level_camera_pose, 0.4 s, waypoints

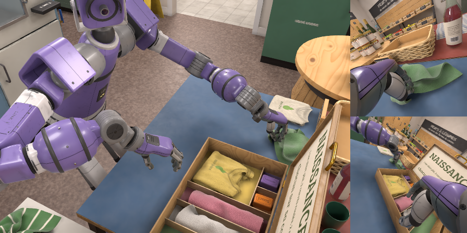R -34 709 592, 11 99 2, 98 -11 15, 52, tips 15 13 124, 21 80 125, 4 81 126, -13 81 122. L 393 860 843, 14 98 -14, -98 12 -15, 0, tips 19 -44 122, 22 -58 126, 6 -56 126, -12 -50 122. Base. Camera 1699, 0 66 75, 100 0 0
R492677398511599502598489515052t500500500i500500500m500500500r500500500 L598715461514598486402512485000t500500500i500500500m500500500r500500500 B500500500

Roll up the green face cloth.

R492677398510599502598489516052t500499500i500501500 L592707464512598485401511491000t502466479i496527487m500514493
